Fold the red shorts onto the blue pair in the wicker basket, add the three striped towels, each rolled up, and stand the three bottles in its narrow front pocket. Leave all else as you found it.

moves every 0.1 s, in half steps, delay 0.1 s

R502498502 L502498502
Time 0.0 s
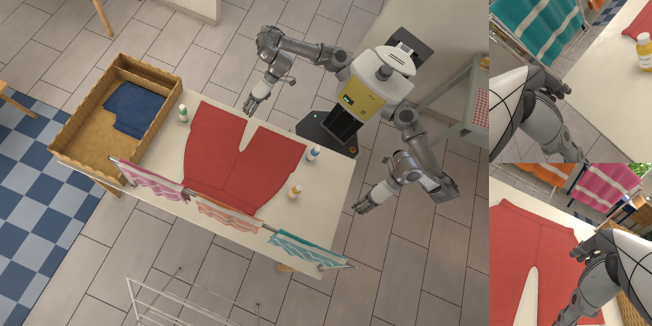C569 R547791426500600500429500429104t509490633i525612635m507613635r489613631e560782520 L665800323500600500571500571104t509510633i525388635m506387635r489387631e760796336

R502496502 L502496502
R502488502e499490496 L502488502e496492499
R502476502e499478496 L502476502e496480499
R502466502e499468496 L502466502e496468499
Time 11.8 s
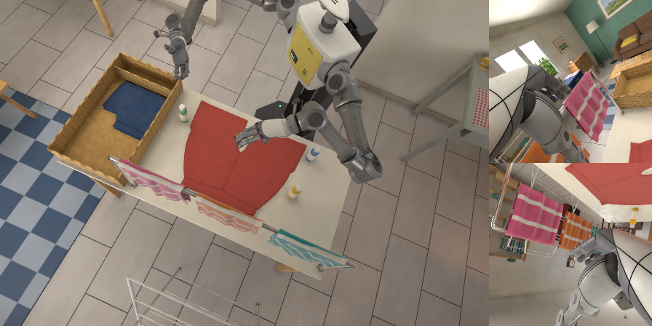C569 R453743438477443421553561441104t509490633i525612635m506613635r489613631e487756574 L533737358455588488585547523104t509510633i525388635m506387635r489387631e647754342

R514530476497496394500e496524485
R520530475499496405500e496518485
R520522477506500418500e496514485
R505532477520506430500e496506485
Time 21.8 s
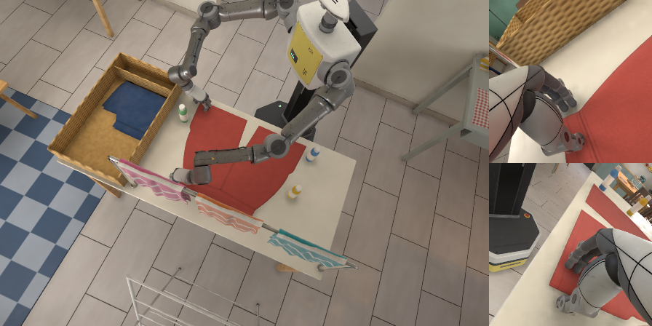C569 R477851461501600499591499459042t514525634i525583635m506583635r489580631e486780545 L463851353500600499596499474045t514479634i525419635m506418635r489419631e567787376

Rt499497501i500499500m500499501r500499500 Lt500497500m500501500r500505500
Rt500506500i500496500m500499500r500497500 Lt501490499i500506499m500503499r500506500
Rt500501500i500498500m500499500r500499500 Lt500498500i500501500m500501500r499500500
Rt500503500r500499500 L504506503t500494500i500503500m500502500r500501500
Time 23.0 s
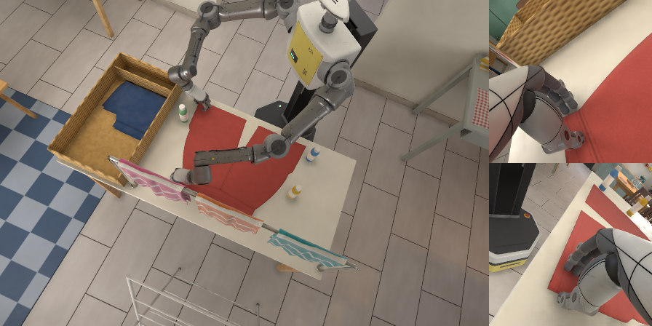C569 R477851461501600499591499459035t515527634i525578636m506578635r489576631e486780545 L463851352500600499596499474034t514475634i525426635m506424635r489426631e567787376

Rt500502500i500497500m500499500r500497500 Lt501489498i500504499m500503499r500503500
Rt501510498i500493498m500497499r500495500 Lt502478495i499510497m500506498
Rt500501500i500497500m500497500r500499500 Lt503472492i499512497m500507498r500504500
Rt500501500i500495500m500495500r500499500 Lt502473491i499513497m500508498r500503500
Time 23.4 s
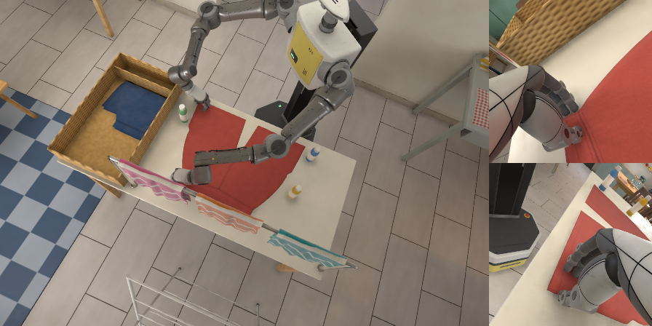C569 R477851461501600499591499459026t516532633i525574635m506575635r489572631e486780545 L463852352500600499596499474011t517459631i524434633m506429634r489429631e567787376

Ri500500501m500501500r500498500 Lt501484495m500506499r500504500
Rt501512497i499493498m500498499r500497500 Lt499493498i499506498r500504500
Rt502521494i499488497m500495499r500497500 L504502503t499498500i499504499m500502500r500505500
Rt502519494i499489497m500494499 L504504503t498502501i500503500m500502500r500504500
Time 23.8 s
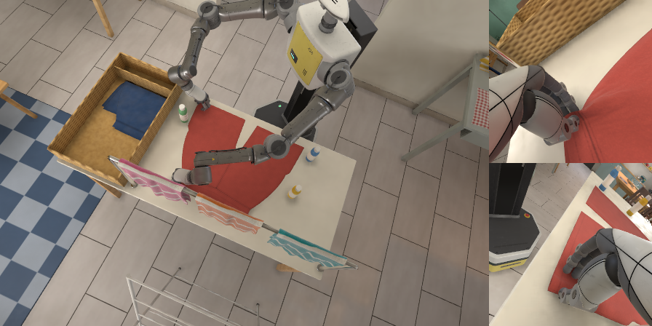C569 R477851461501600499591499459014t517540632i524570635m506572634r489570631e486780546 L463852352500600499596500474003t518454630i524436633m506434633r489434632e567788376

R502502502t500509497r500498500 L504506503t498505502i500501501m500501501
Rt499500501i500498500r500497500 Lt498506502i500500501m500500501r500502500
Rt498495503i500501501m500500501 Lt498506503i500498501r500502500
R500502500t498493503i500502501r500498500 L508508501t498507503
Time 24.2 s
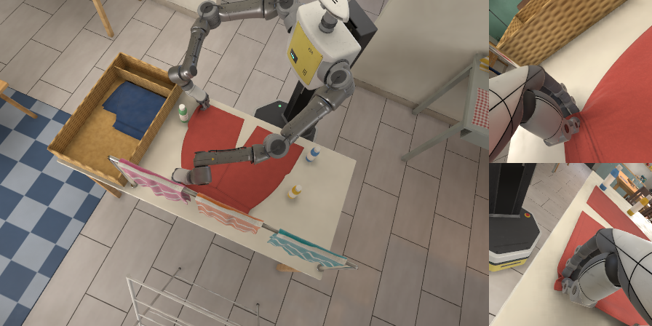C569 R477852461500600499591499459005t518545631i524564634m506569634r489567631e486780546 L462852353499600499596500474005t518456631i524437634m506434634r489437632e566787376

R500504500t498495502r500498500 Lt498507503
Rt499496501i501502501r500498500 L508508501m500500501r500501500
Rt499497501 Lt498508503
Rt499497501 Lt498508502i501499500
Rt499495501i500503501r500502500 Lt498509502i501498501m500499500r500497500
R502502502i500501501m500498501 L508508501t498509503i501499501m500499500r500495500
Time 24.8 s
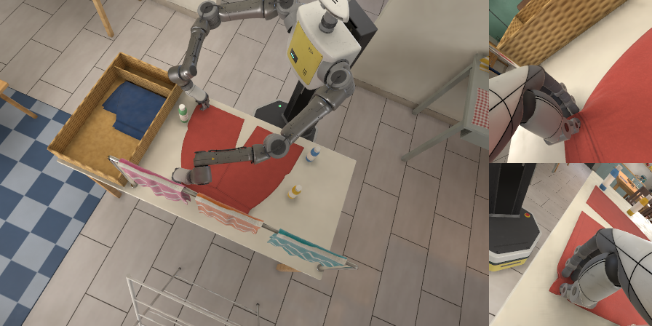C569 R477852461500600499591499459011t517539633i524565634m506569635r489565631e486780545 L462852353499600499596500474007t517458632i525434635m506434635r489437632e567788376

Rt500499501i500502501m500501501r500499500 L508506501t498510503
R502504500t500506499i500499500m500499500 Lt498510503
Rt501512497i500496499m500498499 Lt498511503m500501500
Rt502518494i499492497m500495498r500499500 Lt499504502i500502500m500503500r500503500
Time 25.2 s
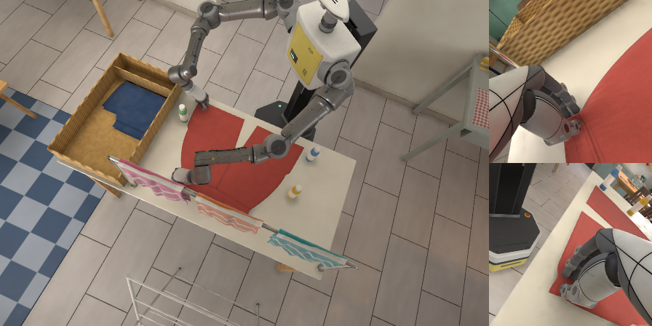C569 R477851461500600499591499459008t517542633i524564634m506568635r489564631e486780546 L462851353500600499596500474010t517460633i525434636m506433635r489433632e567788376

Rt501517493i499491497m500494498r500499500 Lt500498499i499505498m500502499r500506500
Rt500511496 L506508499t501489496i498510497m500504498r500506500
Rt499505498m500498500r500498500 L506506501t501485495i498511497m500505498
Rt499504499i500495499 Lt501487496
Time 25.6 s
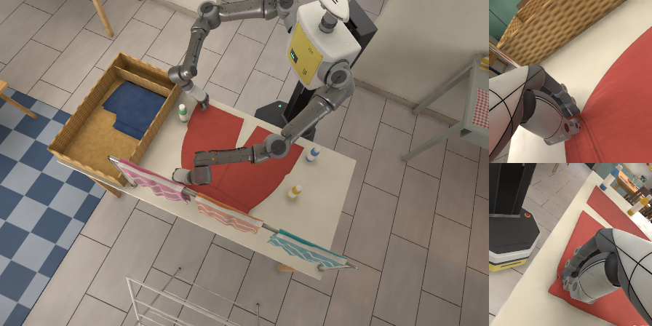C569 R477852461500600499591499459000t519552630i524562634m506562633r489563631e486780546 L463852352500600499596500474002t518456632i524439634m506437634r489439632e567788376

R500504500t499502499 Lt500488496i499508497r500501500
Rt500510496i499491498m500498500r500499500 Lt501482492i499512495m500505498r500502500
R502504502t500511495i498491497r500499500 Lt501483493
Rt501517492i498487495m500496499 Lt502478490i498515494m500507497
R500504502t501519491i498486494m500495498r500498500 L504506503t502476489
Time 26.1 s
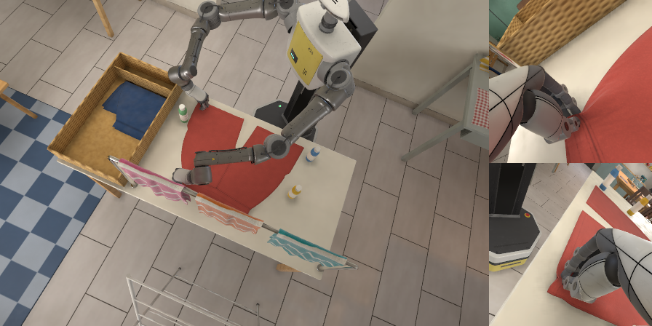C569 R477852461500600499591499459000t519552630i524561634m506560633r489561631e486780546 L463852353500600499596500474000t518455632i525439635m507438634r489441632e567788376

Rt501519490i498485494 Lt502476488i497516493m499507497r500501499
Rt501518491r500498500 Lt502476488
Rt501518491i497484494 Lt502476488m499508497r500501500
R502502502t501518491m499497499 L506504503t502476488
Rt501519490i497483493r500499500 Lt502476488r500501500
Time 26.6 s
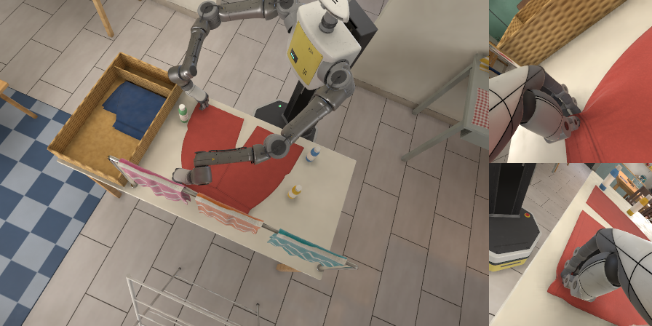C569 R477851461500600499591499459000t519554630i524562635m507558633r489559631e486780546 L463852353500600499596500474000t518454632i526439635m506439634r489442631e567788376

Rt501519490m500496499 Lt502476488i496517493
Rt501519490 Lt502475488
Rt501519490i498482493r500499500 Lt502475488r500501500
Rt501519490 Lt502475488m500507497
R504500501t501519490 L506502501t502475488
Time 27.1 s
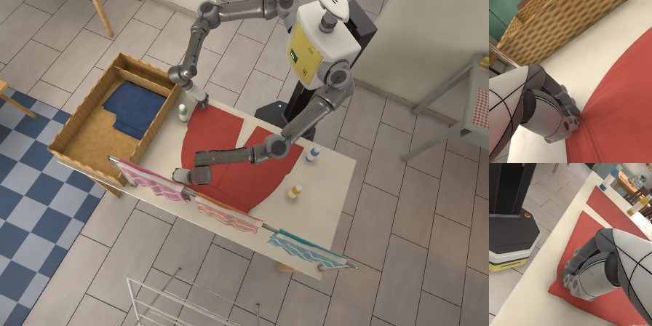C569 R477851461500600499591499459000t519554630i524562635m506557633r489557631e486780546 L463852353500600499596500474000t518454632i524439635m506440634r489443631e567788375

R506492499t502519490 L508496499t502475488
R510478497t502519490 L512486498t502475488
R517464494t501519490i497481492 L519476495t502475488i498518492m500507497r500501500
R519460495t498489504i500498500m500503503r500499500 L519468495t502475488
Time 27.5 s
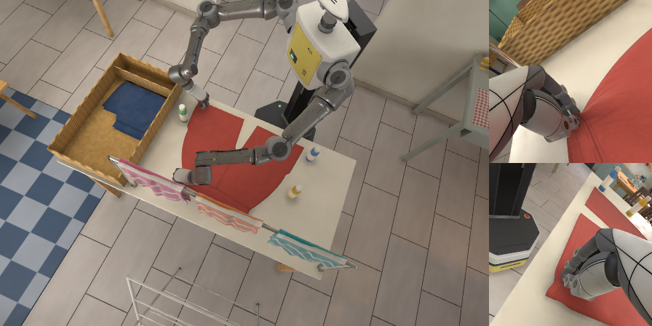C569 R479847460500600499591500459000t520554630i524562636m506557633r489557631e485778547 L464849352500600499596500474000t518454632i524439635m506440634r489443631e571788372

R513474496t498493504i501495500m500500503r500495500 L514478498t502475488m500507497
R504490499i501494500m500499502 L506492501t502475488
Rt499497501i500494499m500499500r500499500 Lt502475488i497519492
Rt501512496i498491497m500496498r500502500 L502498502t502475488
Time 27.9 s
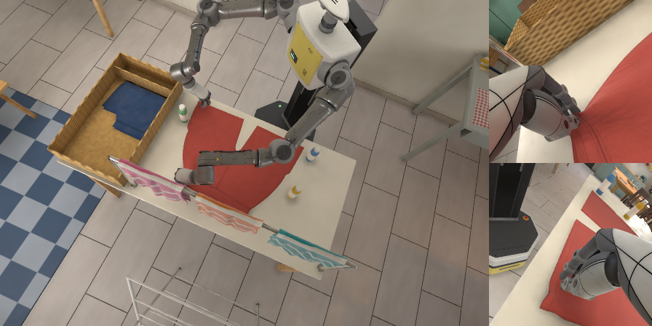C569 R480844460500600499591500459000t518546634i525558636m506557635r489553631e485777547 L465847351500600499596500474000t518453632i525439635m506440634r489444631e572788371

Rt501511496 Lt502475488m500508497r500501500
Rt500504499i499497499m500498500 Lt503475488
Rm500499500 Lt503475487
Rt500502499i500497499 Lt503475487i495519492m499509496r500501500
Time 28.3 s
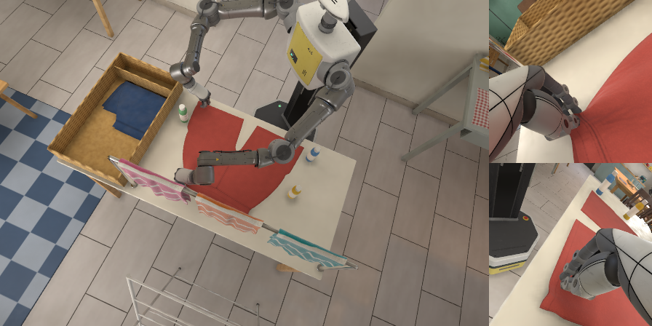C569 R480844460500600499591500459000t518547634i525558636m507556635r489555632e485777547 L466847351500600499596500474000t518453632i527440635m507440635r489445631e572788370

Lt503475487
Lt503475487
Lt503474487
Lt503474487
Rt499494501i500505501m500507501r500508501 Lt503474487
R502500498t496478501i502520501m500522502r500522501 Lt503474487
Rt495470500i500527500m500530500r500525500 Lt503474487
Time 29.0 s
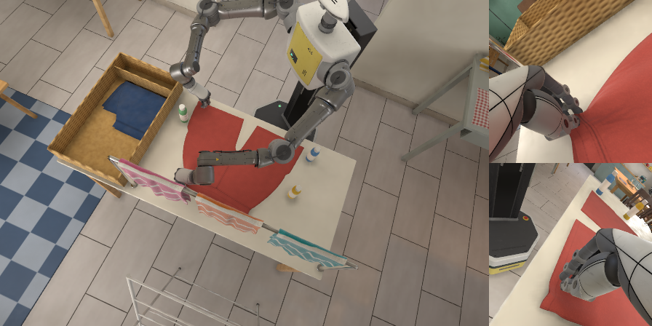C569 R480844460500600499591499459008t517540635i526564637m507564636r489564632e485777547 L466847351500600499596500474000t518453632i528441635m506441635r489446631e572788370

R502502498t496473499i499521499r500524499 Lt503474487
Rt498485499i498514499m500513499 Lt503474487
R504500499i499506499r500508499 Lt503474487
R504500499498500498500 Lt503474487
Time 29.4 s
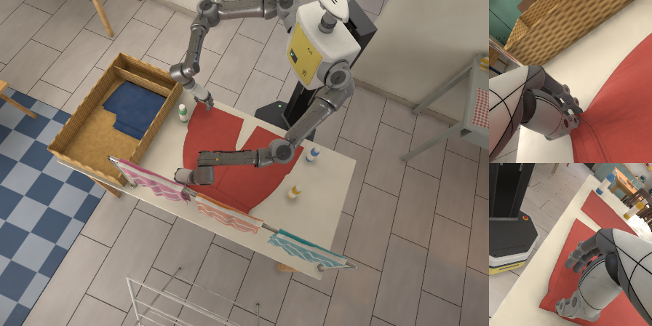C569 R480845459500600499591499459058t513514634i525588636m507588636r489588631e485777546 L466847351500600499596500474000t518453632i528441635m506441635r489446631e572788370

R502502498r500501500 Lt503474487r500501500
R502502498 Lt503474487
R502500498500498500500 Lt503474487
R502500498 Lt503474487
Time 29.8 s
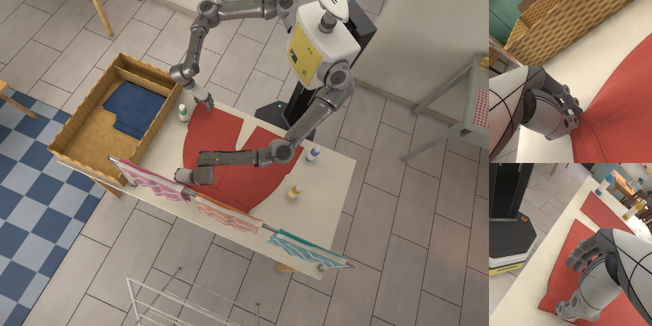C569 R480846458502600499591498459059t512513634i525588635m507588636r489589631e485778546 L466847351500600499596500474000t518453632i528441635m506441635r489447631e572788370

R502500498 Lt503474487
R502500498 Lt503474487
R502500498 Lt503474487
R502500498500500498500 Lt503474487
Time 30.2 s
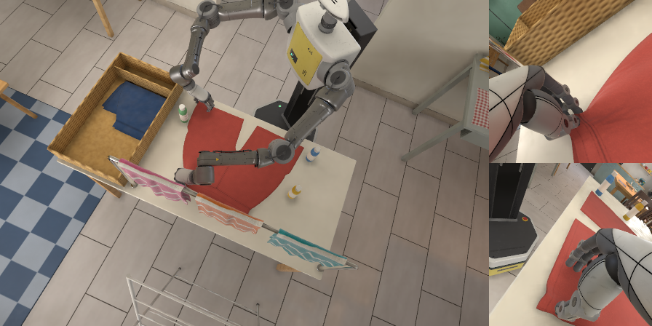C569 R481846458502600499591498460059t512513634i525588635m507588636r489589631e485779545 L466847351500600499596500474000t518452632i528441635m506441635r489447631e572788370

R502502498 Lt503474487
Lt503474487
R502500498 Lt503474487
R502500498498500500500 Lt503474487
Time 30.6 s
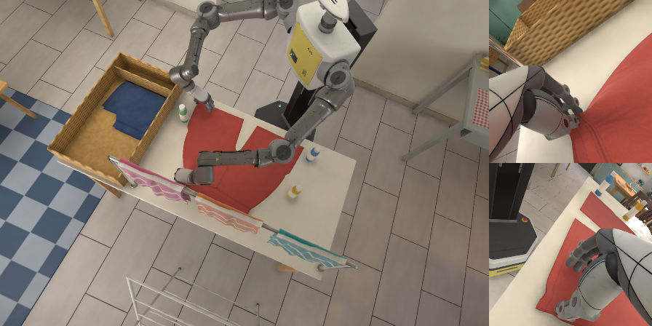C569 R481846457503600499591497460059t512513634i525588635m507588636r489589631e485779544 L466847351500600499596500474000t518452632i528441635m506441635r489447631e572788370

R502500498 Lt503474487
R502500498 Lt503474487
R502500498 Lt503474487
Lt503474487
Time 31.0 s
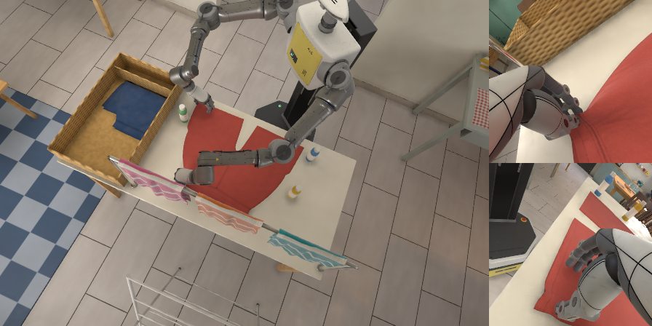C569 R481847457503600498591497460059t512513634i525588635m507588636r489589631e485780543 L466847351500600499596500474000t518452632i528441635m506441635r489447631e572788370

R502500500 Lt503474487
Lt503474487
Lt503474487
Lt503474487
R502500502 Lt503474487
R502502502500498500500 Lt503474487
